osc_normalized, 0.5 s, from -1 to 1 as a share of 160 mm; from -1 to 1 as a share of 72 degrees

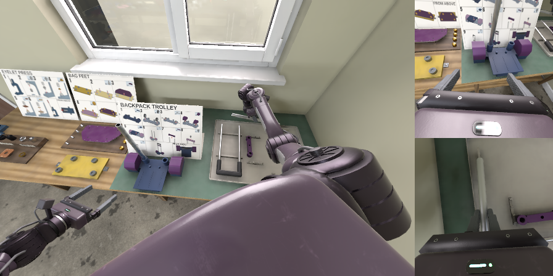R 483 -593 90, -27 -39 -88, -76 65 -6, 18. L 449 253 142, 55 -61 -57, -74 -67 0, 110. Base. Head -30 54. Camera 118 -38 709, 50 -29 -81, -50 -87 0

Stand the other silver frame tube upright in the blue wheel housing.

[0.021, 0.668, 0.411, 0.143, -0.324, -0.175, 1.00, -0.002, 0.001, 0.001, 0.000, 0.000, 0.000, -1.00, 0.000, -0.001, 0.001, 0.000, 0.000]
